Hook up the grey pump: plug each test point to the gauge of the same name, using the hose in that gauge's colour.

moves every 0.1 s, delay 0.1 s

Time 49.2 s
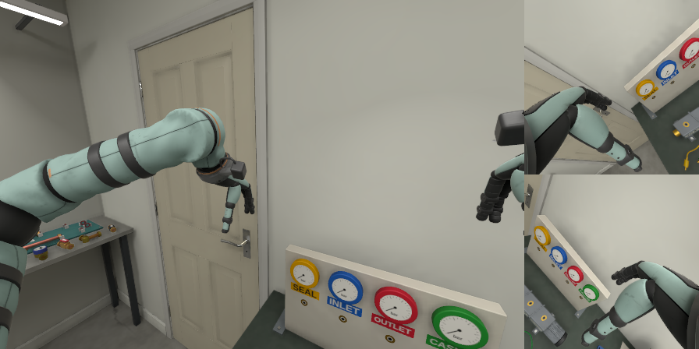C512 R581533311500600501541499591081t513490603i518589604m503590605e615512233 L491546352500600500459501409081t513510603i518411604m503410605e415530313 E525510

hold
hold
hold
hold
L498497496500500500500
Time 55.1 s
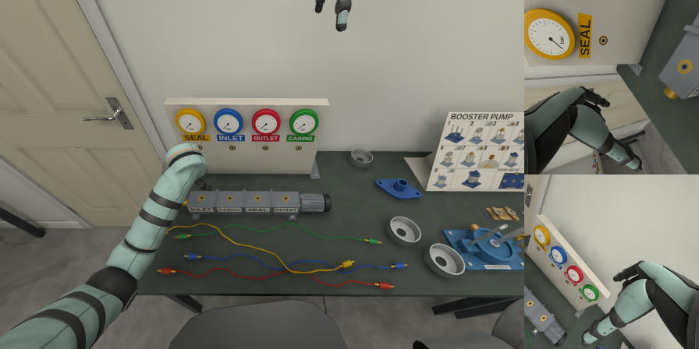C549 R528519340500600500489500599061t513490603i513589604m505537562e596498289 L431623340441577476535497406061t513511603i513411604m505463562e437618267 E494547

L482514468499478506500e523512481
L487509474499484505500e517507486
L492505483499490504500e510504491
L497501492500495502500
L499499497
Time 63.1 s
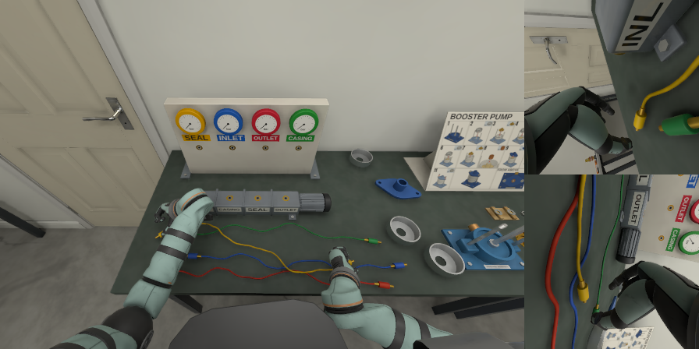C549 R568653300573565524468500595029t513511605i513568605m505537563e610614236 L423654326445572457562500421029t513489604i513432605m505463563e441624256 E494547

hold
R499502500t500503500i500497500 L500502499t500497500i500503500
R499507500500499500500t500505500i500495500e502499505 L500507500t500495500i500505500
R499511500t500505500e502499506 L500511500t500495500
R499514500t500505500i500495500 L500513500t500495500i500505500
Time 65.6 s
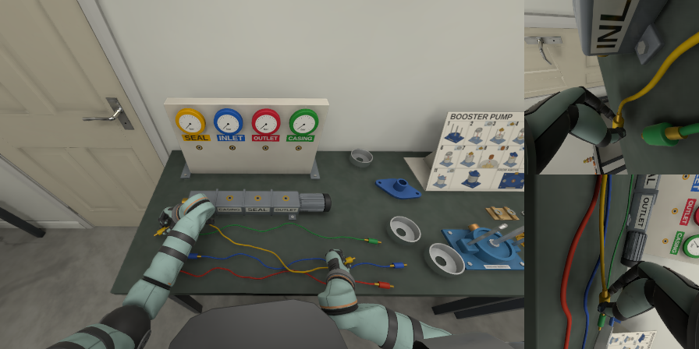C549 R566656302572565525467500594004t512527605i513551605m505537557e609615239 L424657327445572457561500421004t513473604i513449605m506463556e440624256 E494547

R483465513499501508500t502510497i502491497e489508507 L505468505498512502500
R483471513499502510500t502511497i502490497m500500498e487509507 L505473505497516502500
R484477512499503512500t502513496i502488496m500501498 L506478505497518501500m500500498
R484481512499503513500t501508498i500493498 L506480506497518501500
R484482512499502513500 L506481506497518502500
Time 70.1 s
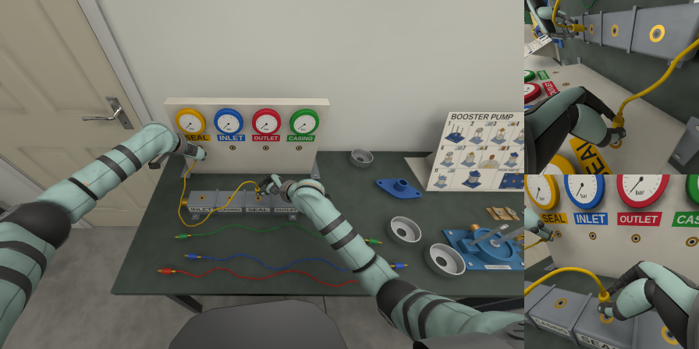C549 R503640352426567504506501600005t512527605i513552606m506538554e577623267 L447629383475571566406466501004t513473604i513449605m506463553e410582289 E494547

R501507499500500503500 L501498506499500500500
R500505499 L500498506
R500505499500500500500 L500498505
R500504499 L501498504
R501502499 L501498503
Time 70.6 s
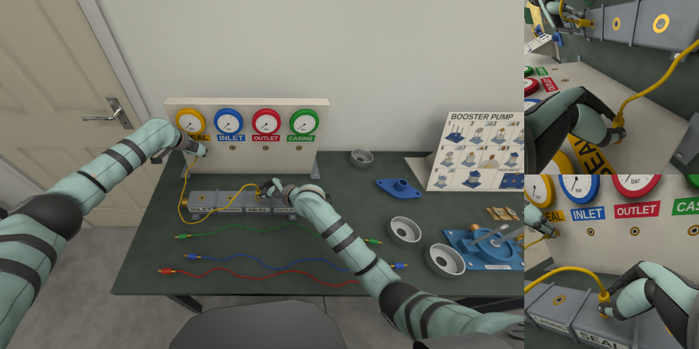C549 R503644352424565504506501600005t512527605i513552606m506538554e578623266 L447629386475572565406466502004t513473604i513449605m506463553e414581292 E494547

hold
Rt501509497i502491497
Rt501510497i502490497
Rt501512496i502489496m500500499
R500501499t502521492i503481492m500499500 L499499502t502479492i504521491
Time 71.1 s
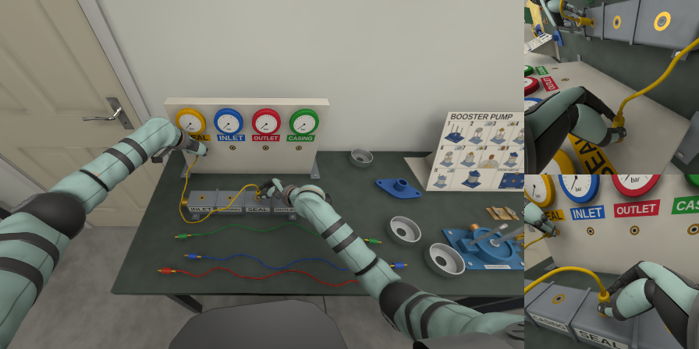C549 R504644352424565504506501600004t512528605i514551605m506538554e578623267 L447628387475572565406466502004t514473604i513449605m506463553e414581293 E494547

R499504498t504532484i505470484 L499499504t504467483i507532482
R499506498t505538478i506464477 L498498506t504464479i508534478m500499500
R500507499t506538478m500501499 L497498507i508535478
R499508499 L497498508
R499510498 L496499509t503466480
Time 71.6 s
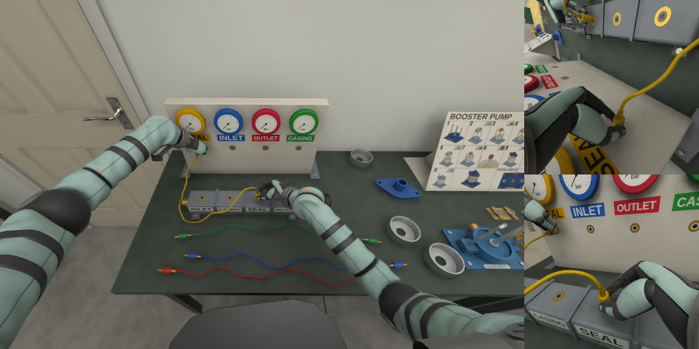C549 R503646353424565504506501600002t512530604i514551605m506538553e577624267 L446628390476572565406466502002t515470604i513449605m506462553e417580295 E494547

R498511498 L495499510m500500499
R497513498 L495500511
R497513498 L495500510
R496513499 L495500511
R495513500 L496500511
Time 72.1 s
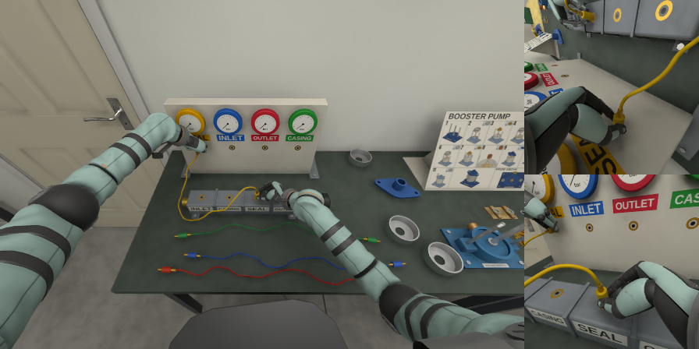C549 R504649353424565505507500600000t515538602i514551605m506538553e577624268 L445628393476572565406466502002t517469603i514448605m506462552e419579298 E494547

Rt503526483i507466479 L496501510
Rt503522486i506468482
Rt504523486i507468481
Rt504524485i507467480
R492505500 L496502507
R493503501t504525484i508466479 L497502504
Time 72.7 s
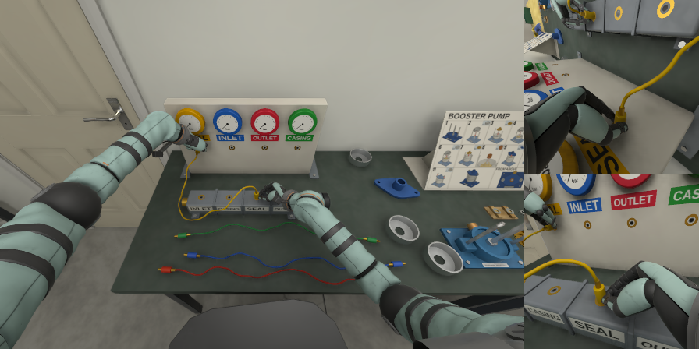C549 R504649353424565505507500600000t514539601i513551605m506538553e576624267 L445627393476572565406466502002t520469603i513448605m506462552e419579298 E494547

R493500502t504526483i508465478 L498503501
R493497502 L499503499
R493496502t505528481i508466477 L500502497t500466480
R494495501 L500501497
R494494500 L500501497
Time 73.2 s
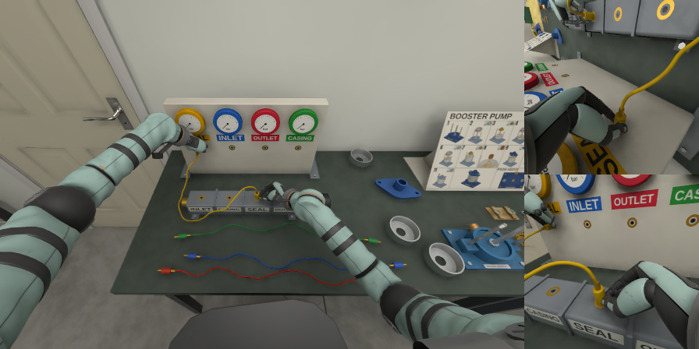C549 R504648352425566504507502600000t513536602i513548604m506538553e577624266 L446628390475572565406466502002t518470603i513449605m506462552e417580295 E494547

L499501497
Rt507524485i507472482
Rt507514492i505477487
R494497496t505489506i499508502m500499509
Rt505492506i499507502
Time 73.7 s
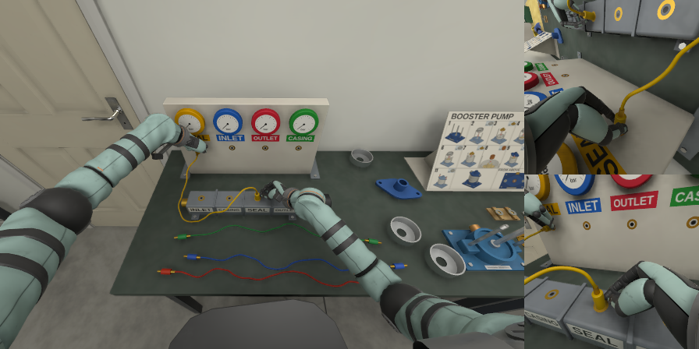C549 R504647352425565504507501600000t508544599i514545603m506538553e577624265 L446628389475572565406466501002t518470603i513449605m506462552e416580294 E494547

Rt505495503i500500501
R499498499500500500500t505496502i501494499m500500502 L499498498
Rt505497502i501492498m500500499
Rt505500501i501492497
Rt505502500i501492497m500500498
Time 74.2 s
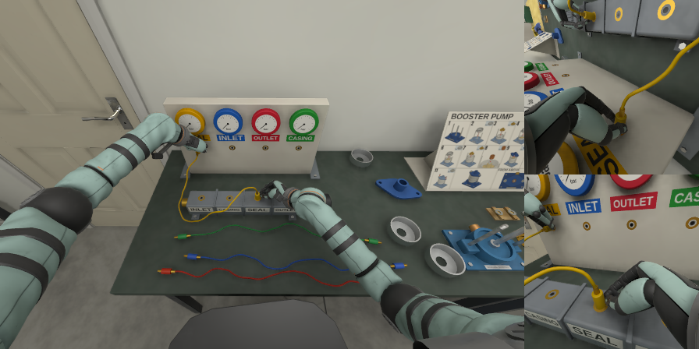C549 R505647352425566504507501600000t509542601i514548605m506537560e578624265 L447627390475572565406466502002t518470603i513449605m506462552e417580294 E494547

Rt505503500i501491497
Rt505503499i501491497m500500498 L499499498t501468483i507533481
R497499498t505499501i501495498m500500499 Lt500485494i503516494
Rt504485503i500507500m500500501 L499499499t500501500i500500499
R498499498t504472504i499518501m500499503 Lt500501500i500499500
Rt504468504i499519501 L500498498t500502500i500499500
R499497499t504472501m499500502 L500497497i500499500
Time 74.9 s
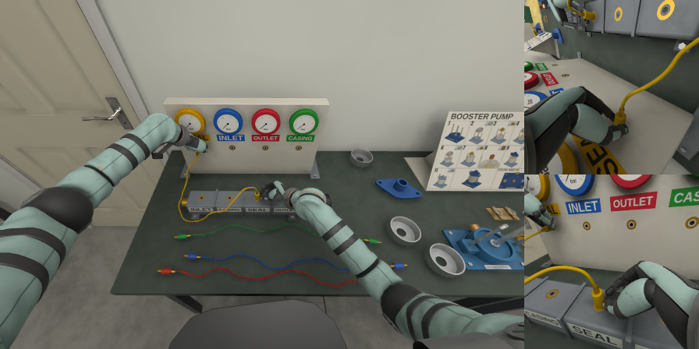C549 R505647352425565504507501600014t512522605i513561606m506536561e578624265 L447627390475572565406466501006t519472604i513445605m506462552e417580294 E494547

R502496499t501488500 L500496497t499503500i500497500
R505494499t500497500 L501494495t497510500i500491499m500501504
R509491498m500500501 L503492492t496516501i500486500m500502506
R516487496t500501500 L504487486t496513501i500490500m500502506
R524482493 L504482480m500500505
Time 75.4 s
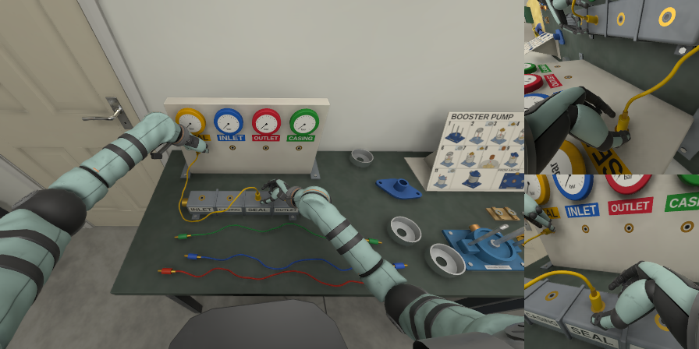C549 R508645352425566504507501600029t513511605i513567606m505536562e580623265 L448625387475572565406466501021t516483604i512435605m506464557e415580293 E494547

R532477489500500497500 L504480473501498500500t498504500m500499504
R537474486499500494500 L504479466502494499500m500499503
R535477485499500490500 L503482465503489499500
R531482487498500485500 L501487469503485499500
R527485488497501482500 L501491473503484498500
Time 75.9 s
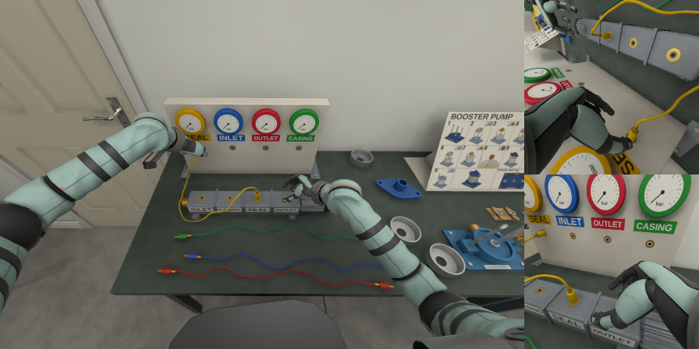C549 R527633345436576504508502600028t513511605i513567606m505536563e597619262 L449615370466569563407467485029t513489605i513432605m506463562e399579283 E494547

R526486489498501482500 L500493475504483498500
R525488488498500482500 L499495474504483499500
R526489487497500482500 L499497473504483499500
R526489487497501482500 L498498474504482499500
R526491487498501482500 L498500474504482499500
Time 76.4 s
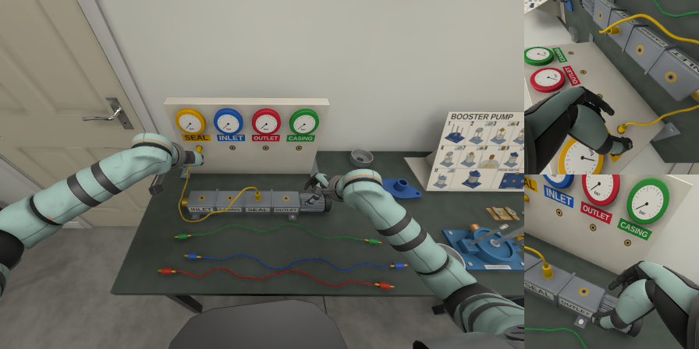C549 R543627339464593501510503599028t513511605i513567606m505536563e606612265 L448613356448566555416472454029t513489605i513432605m506463562e395584277 E494547

R526493487498500482500 L498502474504482499500
R526494487497500481500 L497504475504482499500
R526495488497501481500 L497506476504483498500
R527496488498501482500 L496508476504483499500
R527498487498501482500 L496511477504483499500
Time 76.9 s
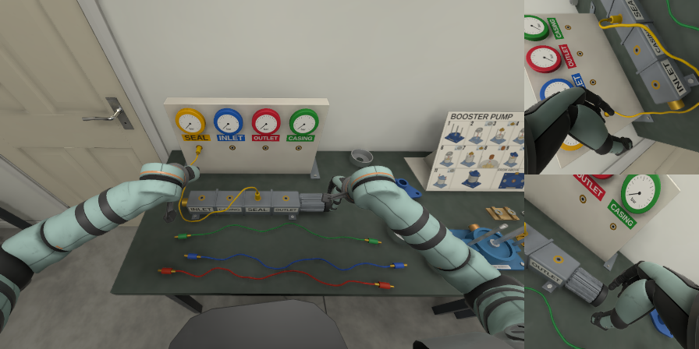C549 R558625332498600497512503599028t513511605i513567606m505536563e612606267 L446617342434563540435479427029t513489605i513432605m506463562e397594271 E494547

R526500487497501482500 L497512478505482499500
R527502488497501482500 L496514479505482499500
R527505488498500482500 L496516481504483499500
R525507488498500482500 L497518483504483499500
R525509488498501482500 L497520484504483499500
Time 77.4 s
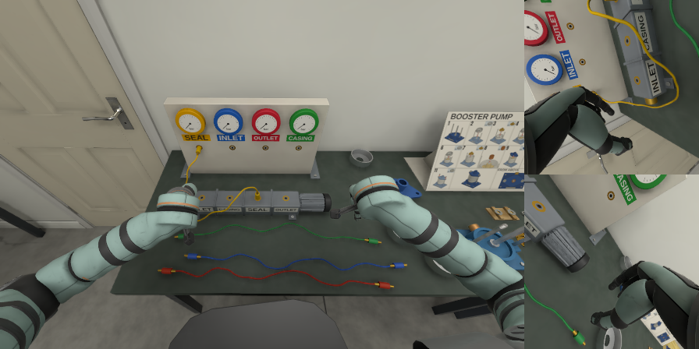C549 R574627325531595493514502599028t513511605i513567606m505536563e617602264 L443625331425563522463488408029t513489605i513432605m506463562e406608263 E494547

R525511489498501482500 L496521486504483499500
R524514490498501482500 L496521488504482499500
R521518491497501482500 L497522490504482499500e520516489
R519521493497501482500 L498524492505483499500
R517527494498501483500 L498527493505484499500
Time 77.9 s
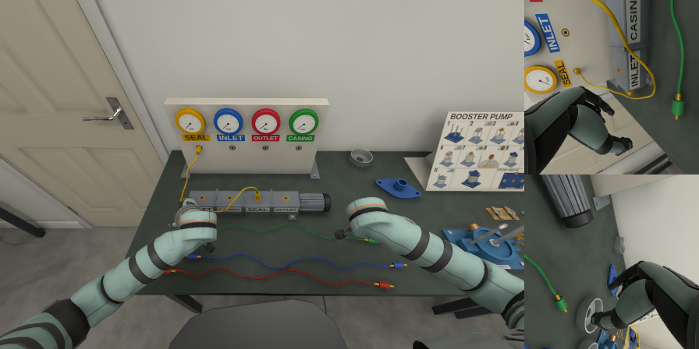C549 R588636321561578488517501599028t513511605i513567606m505536563e618602261 L442638325423563501496496400029t513489605i513432605m506463562e416618256 E494547

R515533494498500483500e498502501 L497530494504484499500
R511532495499500488500e498501504 L498528495503489499500
R506527497500500495500 L499523497501495500500
R503519498 L499517498
R500510498500500500500 L499509498
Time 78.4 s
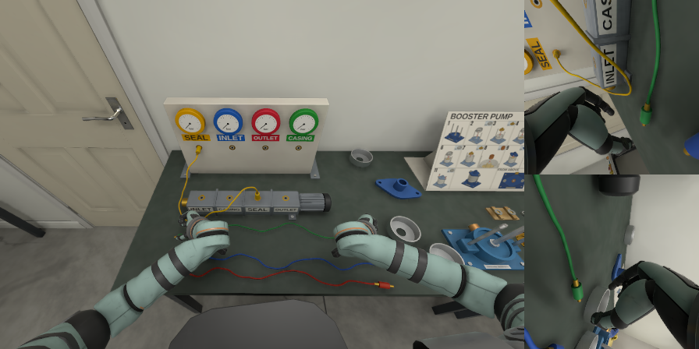C549 R594651319574566487517500598028t513511605i513567606m505536563e617603261 L441652322424564490513500401029t513489605i513432605m506463562e423621253 E494547

R499504499 L499503499
R499500499
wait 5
L499499499
hold
hold
R500502499500500499500t500504500i500496500 L500503499t499496500i500504500
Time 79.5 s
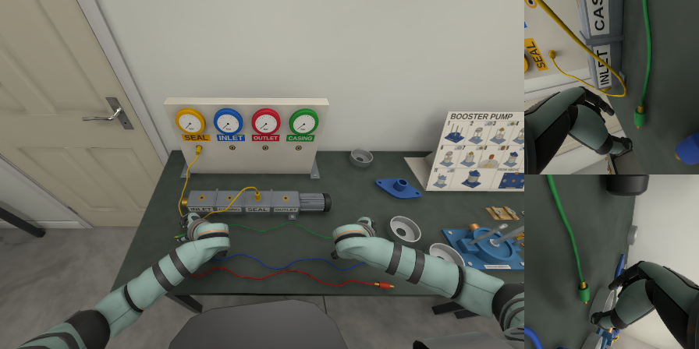C549 R594653319574566487517500598028t513511605i513567606m505536563e617604262 L441654323424564490512500401029t513489605i513432605m506463562e422621253 E494547

R500507500500501499500t500505500i500495500 L500507499t499495500i500505500
R500511500500501499500t500505500i500495500 L500511499t500495500i500505500
R500514500t500504500i500494500 L500514499501500499500t500495500i500505500e499498503
R500514500500500499500t500504500i500494500 L500514499t500496500i500505500e499498504
R500512499t500504500i500494500 L500512500t500496500i500505500
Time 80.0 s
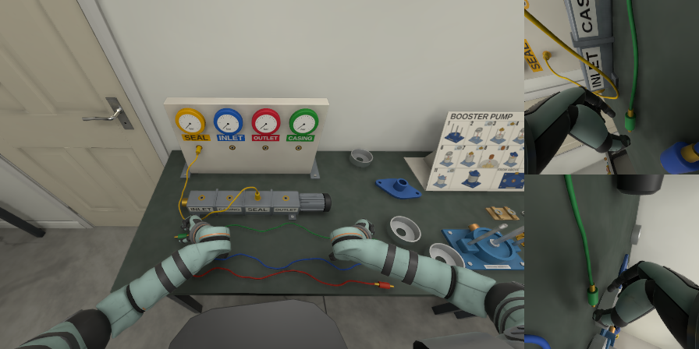C549 R594660319575564486518500598020t513516605i513561606m505536563e614606263 L441660323424564491513500401020t513483605i513439605m506463562e422621254 E494547

R500509498t500504500i500494500 L499508500t500496500i500505500
R500504499t500505500i500494500 L499505499t500496500i500505500
R499501499t500505500i500494500 Lt500495500i500505500
Rt499505500i500493500 Lt500495500i500505500
Rt499505500i500493500 L500499499t500495500i501505500
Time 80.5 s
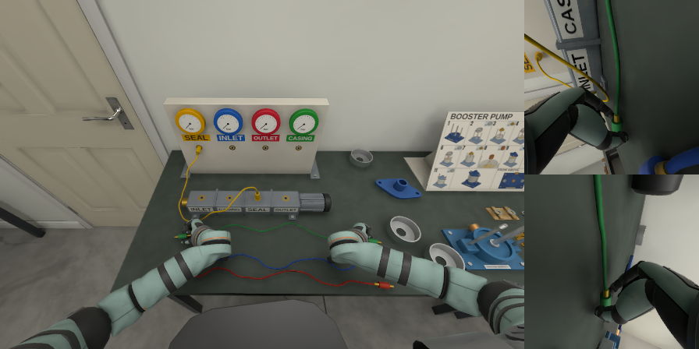C549 R594663319575564486518500598009t513522605i513552606m505536563e614606263 L441664323424565491513500401010t513477605i513446605m506463562e423621255 E494547

Rt500505500i501493500 Lt500495500i501506500m499500501
Rt501505499i501494498m500500499 Lt500499500i500503500
Rt501510497i502489495m500500498 Lt501495498i501506498m499500500
Rt502515495i503485493m500500497 Lt501490497i502510496m500500497
Ri502487494m500500497 Lt501486495i502513494
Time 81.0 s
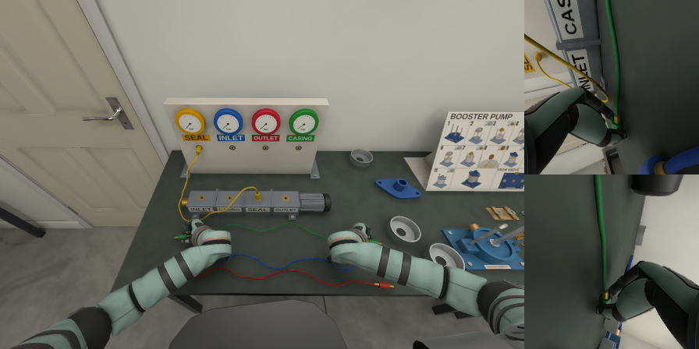C549 R594663319575564486518500598006t513524605i513548606m505536561e614606263 L441664323424565491513500401006t513475605i513450606m505463562e423621255 E494547

Rt501516495i502486495m500500497 Li502512495
Ri502485495m500500497 Lt501486496i502512496m500500497
hold
R500496499t502515495m500500497 L500496499m500500497
R499491500 L500493499
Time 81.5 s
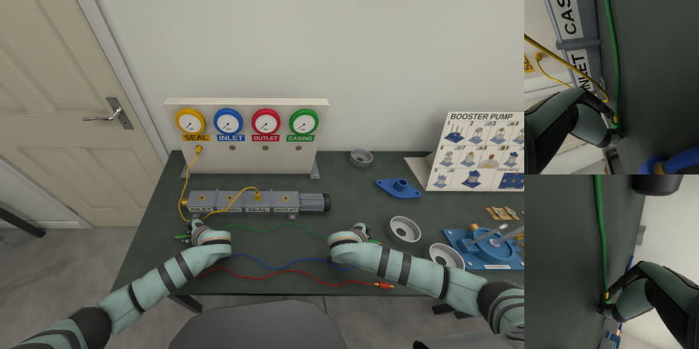C549 R594663319575564486518500598005t512525605i513549606m505537557e614606263 L441664323424565491513500401004t513473604i514450605m505463558e423621254 E494547

R497480501e503497501 L500486500t502489497i501512496m500500497
R493470503500499500500m500500498e503497502 L501478501500500499500t501493498i500508497
R487464507498495499500e501496505 L503472503501499495500t501495499i500506498m500500498
R482462510497489497500e500494510 L505470504502499490500t501493498i501508498m500499499
R480467511497485496500t502515496i503484494m500501498e501491515 L505472505503499487500t501491497i501509497m500499499
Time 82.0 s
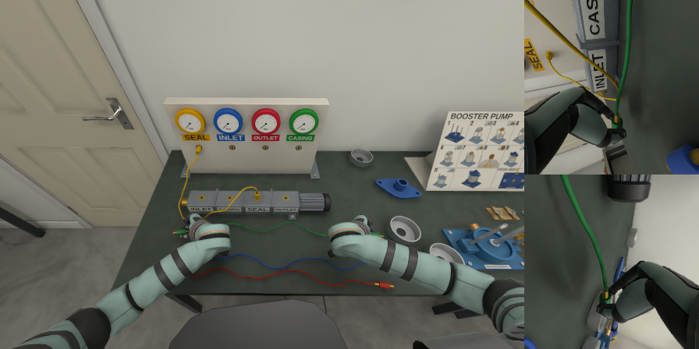C549 R591652321576564488515501599005t513525604i513549606m505537554e615605264 L442655324427567491513501401005t513474604i513449605m505463555e422621254 E494547

R480474511496484496500e502489518 L505476505504498486500t502489497i502510497
R480478512496483496500 L506478506504498485500t502488497i502512496m500500499
R479480513495483496500 L508479507504498484500
R478481513495483496500 L509480508504498485500
R478482514496483496500 L509481508504498485500t501488496e503499505
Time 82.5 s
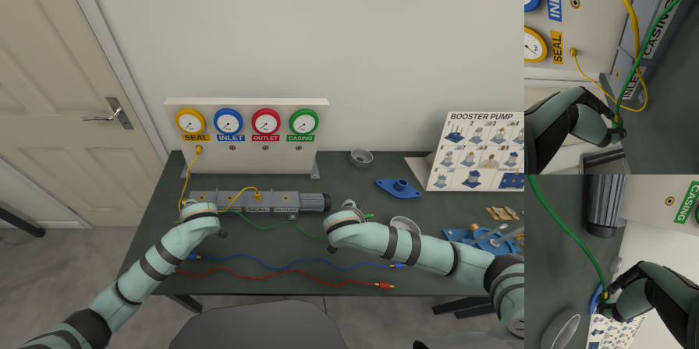C549 R579637330581557510481510598005t513525605i516548606m505538553e615597276 L447642328451587494517503402005t513474605i513450605m505462553e424622254 E494547

R478484515496483496500 L509482508504498485500
R477485516496482497500 L510483509504498485500
R477486516496482497500e497479523 L511485510504498484500
R478488517495483496500t503515495 L512485511504499484500
R477489518495483496500 L512486511504499485500
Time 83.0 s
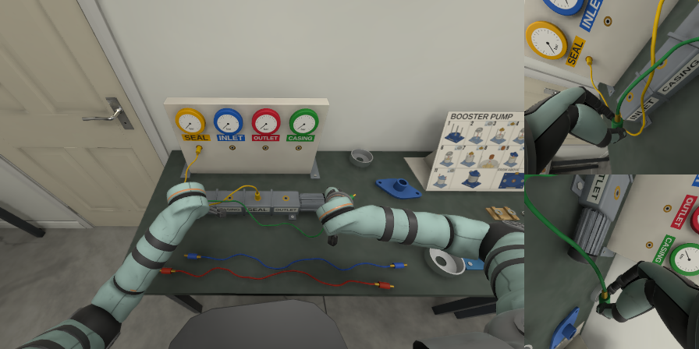C549 R566629339578553533451520585005t513525605i516548606m505538553e613587288 L454633334479598500522504402005t513473604i513450605m505462553e427621257 E494547

R477489518496483497500 L512488511504498485500t501493498i501508497e502497506
R478491518496483497500 L513490511504498484500t501495499i501506498
R478492520496482497500 L513491512504498484500m500500501
R478493521495482497500 L514493512504499484500
R480494521495483497500t504515495 L514494513504499484500t501492498i501507498
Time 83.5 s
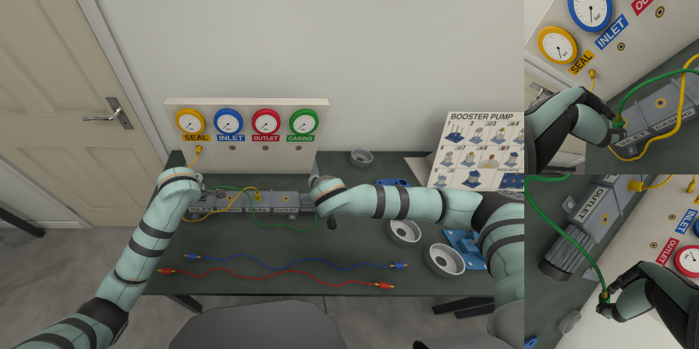C549 R554625351568551553428531562005t513525605i516549606m505538553e609578297 L463628341509599506526504404006t513475605i513450605m505462553e429620260 E494547

R480496522496483497500 L514497513504498485500t501491498i501508498
R481497523496482497500 L514500512504498485500t501490497i501509497
R482499523496482497500 L514503511504498484500t501489497i502510497m500500499
R484501524496483497500 L513507511505498484500t501488497i502512496
R486503525495483496500 L511512510505498484500t501487496i502513495
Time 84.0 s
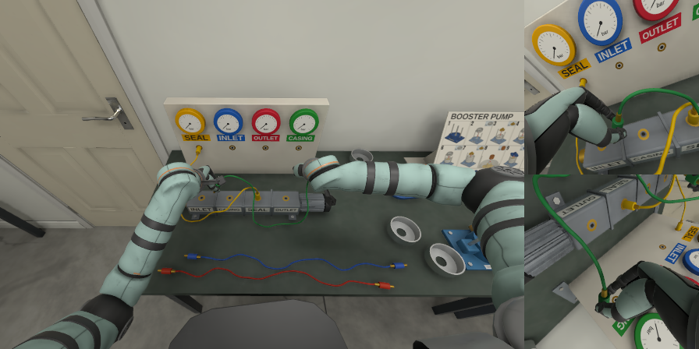C549 R543624365551552568415541533005t515525605i516549606m505538553e604572303 L472629349537592514530502405005t513474604i513449605m505462553e431621260 E494547

R489505526495482496500 L508516507504499484500i502514495
R492507523496484497500e489488510 L504516504504499486500
R496507519497487498500 L501515501503498489500
R498504513498491499500 L500510499502499492500t502489496i502511496
R499502506499495499500 L500505499501500495500t501493498i501507498
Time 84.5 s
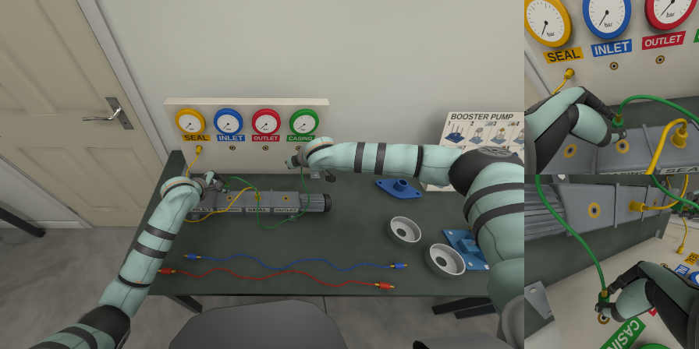C549 R538629378534555576412548505005t515525605i516549606m505538553e599567307 L476637352558579521534500406005t513474605i513450605m505462553e430623254 E494547

R500500502 L500502499501500498500t501494498i501506498
Lm500500501
hold
hold
R500498500499498500500 L500500498501500496500
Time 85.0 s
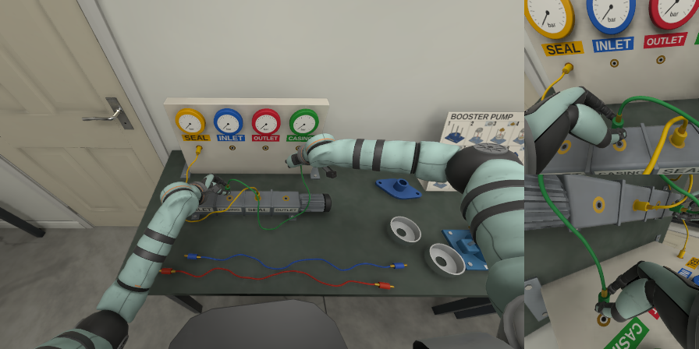C549 R538629380532555577413548502005t515525605i516549606m505538553e599566308 L476638352560577522533500406006t513474604i513450605m505462554e430623253 E494547

R500497503497497500500 L499503498503500492500
R501497505497497500500 L499505498504500491500
R500496505497496500500 L499506498504500490500
R500496506 L499507499502500492500
R500497506499499500500 L500506499501500496500
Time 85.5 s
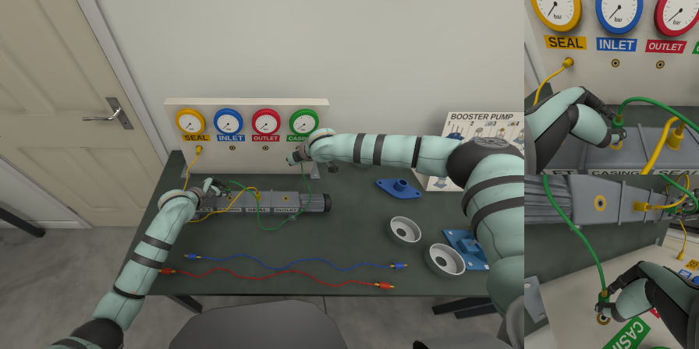C549 R538629382528559576413548495005t516525605i516549606m505538553e597563309 L476641352571566525533500406006t513474604i513450605m505462554e428624249 E494547

R500498506499499500500 L500506499501500498500
R500498505 L500505499
R500498504 L500505499
R500498504 L500504499
hold
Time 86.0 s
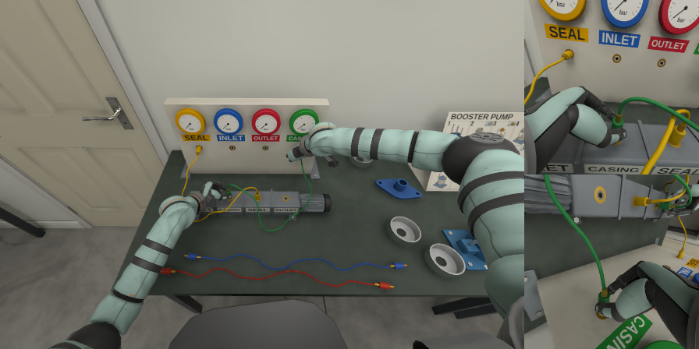C549 R538629386527559576413548493005t516525605i516549606m505538553e595563310 L476644352573564526533500406006t513474604i513450605m505462554e428624249 E494547

hold
Lt502492498i501507498
Lt502491498i501509498
R500499501t501518494i502480491m500500501 L500500499t502487496i502513496
R501498503t502530487i504469482 L500502498t502476490i504523489m500500501
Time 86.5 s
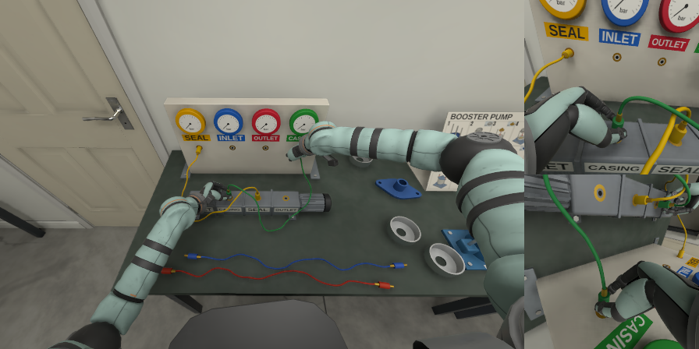C549 R538629386527559576413548493005t516525604i516549606m505538553e595563311 L476645352573564526533500406005t514474604i514449605m505462554e428624249 E494547

R502498505t503538479i508462473 L500504498t504465482i507534479
R503497507i509463474 L501506498t505463479i508535476m500500499
R504497509 L501507498i508535476
R505497509m500500499 L501508497
R506498510t501536480i509462473 L502510497e498500499
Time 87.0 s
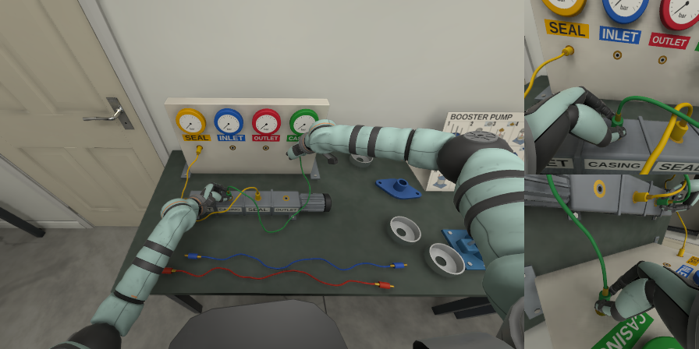C549 R538628389527560575413548493003t518528604i513549606m505538553e594563312 L476647352573563527534501406003t515472604i514450605m505462553e428625249 E494547

R506498512 L502511498t504465480i508536476
R506499513 L501511498
R505499511 L501511498
R505499510 L501511498
hold
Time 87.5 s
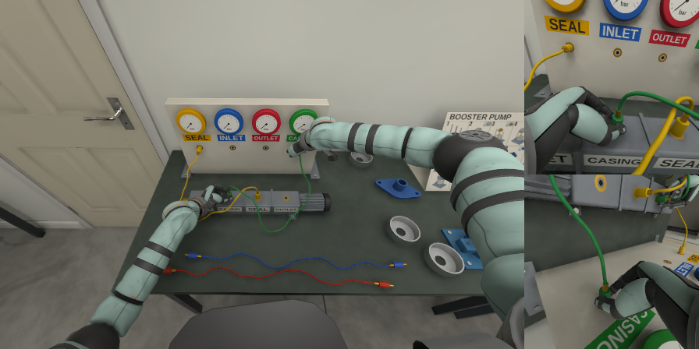C549 R539628392526560575413548492001t521530603i513551606m505538553e593563313 L477648353573563527534502406002t517469603i514448606m505462553e428625250 E494547

L501510499
hold
hold
R503500506 L501505500
R501500502 L501502501
R500500500 L500499502
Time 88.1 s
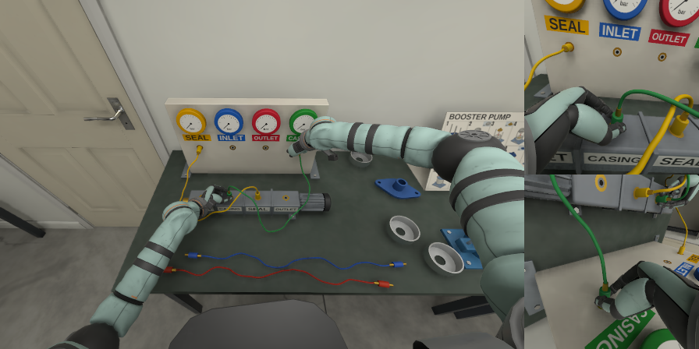C549 R539628391526560576413548493001t521531603i513551606m505538553e593563313 L477648353573563527533501406001t517468603i514447606m505462553e428625250 E494547

R499500497 L500497502
R499500496 L499496501
R499500496t499534479 L499495501
R499499496 Lt503466479
R499499496
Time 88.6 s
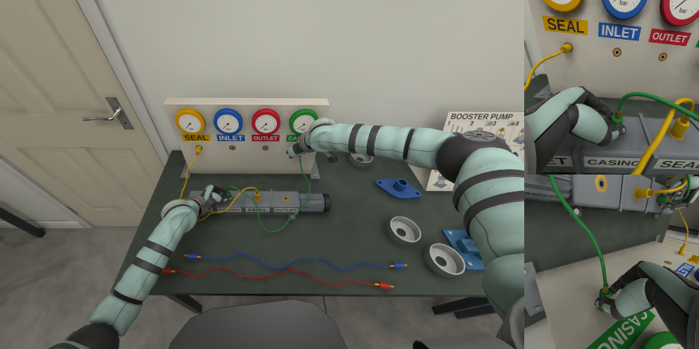C549 R538628389527559576413548493002t519530603i513551606m505538552e594563311 L476648352572564526533500406002t515470603i513449605m505463553e427624248 E494547

hold
hold
Rt499519492i504477490 L499497499t502481492i504521491
R499499497t501500500i500499500 Lt501500500i500501500
Rt500499500i500501500 Lt500501500i500499500
R499498496t500499500i499502500 L498496499t500501500i500499500
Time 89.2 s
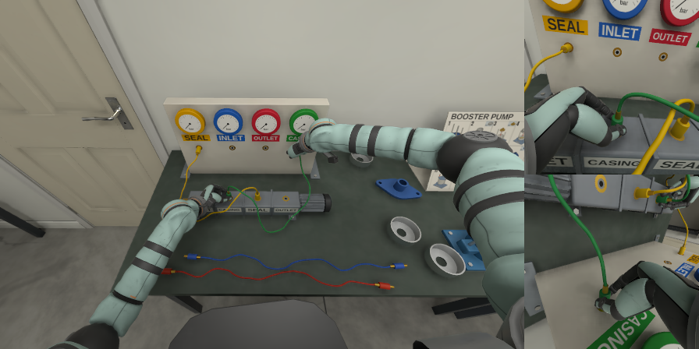C549 R538628389527559576413548493005t520528604i513552607m505538552e594563311 L476648351573564526533500406005t516472604i513447606m505463553e427624248 E494547

R499497495t500500499i500502499 Lt500501499i500499499
R498496495t500499499i500502499 L498497498t500501499i500498499
R498494493t497492500i500508499m500499504 L496495497t499508500i500492499m500500503
R498491489t495485500i500512499 L494493496t498515501i500486500m500500504
R500488480t495485501i500513500m500499507 L490490494t498514501m500500505
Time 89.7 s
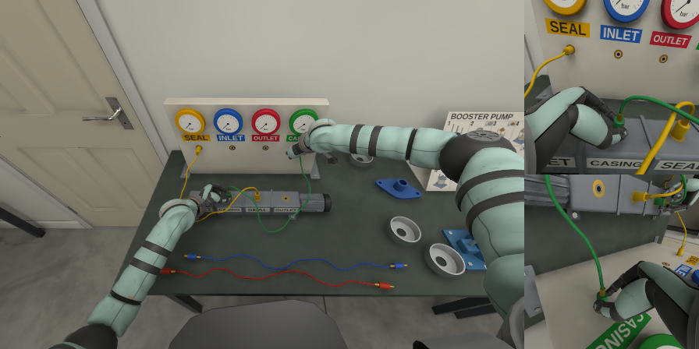C549 R538627387527559576413548494009t519524604i513556606m505537553e595562311 L475646351573564526533500406010t515475603i513444605m505463553e426624248 E494547

R503485471t496491501i500508500m500500505 L486486491i500493500m500500505
R511485463500502501500m500500505 L484481487500500502500m500500505
R519487458501505501500 L483479484500501505500m500501504
R523492462502509502500t499500500m500500502 L486480484499502510500
R523496468503513503500 L490482485498503515500
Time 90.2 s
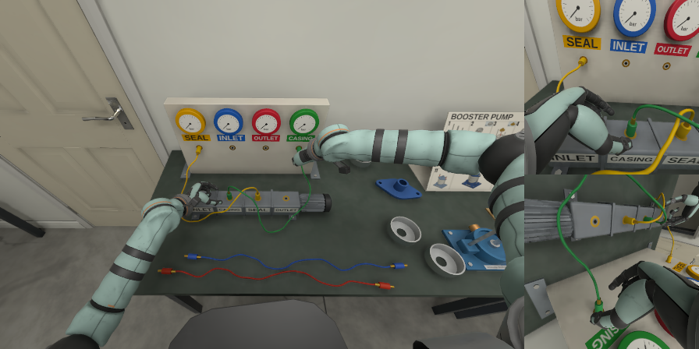C549 R544620369530558575412547499029t513511605i513568605m505536562e611558301 L467638345569568525533502405029t513489604i513432605m505463562e419623243 E494547

R521498472504515504500 L491484486497503517500
R520500475504515504500 L492486486497503517500
R520501476504515503500 L493487485498503517500
R521502476504515503500 L494487484498503517500
R521503476504515504500 L494488483498503517500
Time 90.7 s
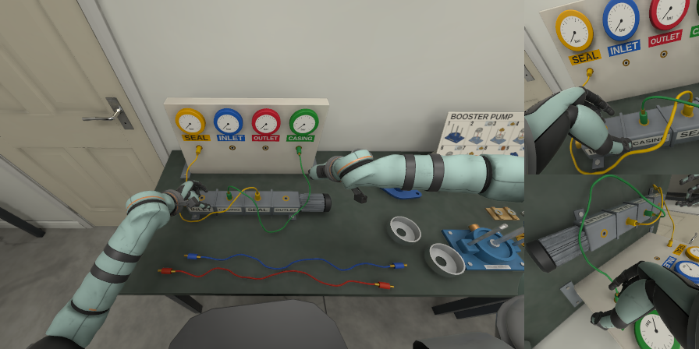C549 R556620354546556569412540527029t513511605i513568605m505536562e620562291 L461631337545587519526507404029t513489604i513432605m505464562e414621245 E494547

R521504477504515504500e511504486 L495489482497504517500
R521505478503515503500 L495490482497504517500
R521505478503515503500 L495491482498503517500
R521506478504515504500 L496493481498503517500
R522506478504516504500 L496495480497503517500
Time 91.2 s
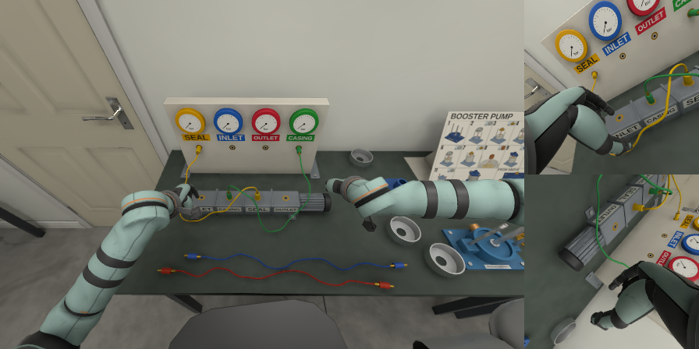C549 R568623342560556557421530553029t513511605i513568605m505536562e626564283 L458626327516598513517510402029t513489604i513432605m505464562e413620247 E494547

R522507479504516503500 L496497480497503518500e503500502
R521508479504515503500 L497499480498503518500e503501501
R521508479504515503500 L497502480498503517500e504503498
R521509479504515503500 L497506481497503517500e505504496
R520510479504515503500 L498509482497503517500e505503495
